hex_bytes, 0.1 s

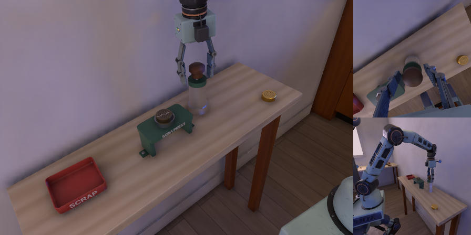R 24 460 695, 0 100 0, 93 0 36, 75. Base. Camera 597, -5 67 74, 100 8 0

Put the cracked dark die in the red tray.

7FA7F070480080080075C800800800
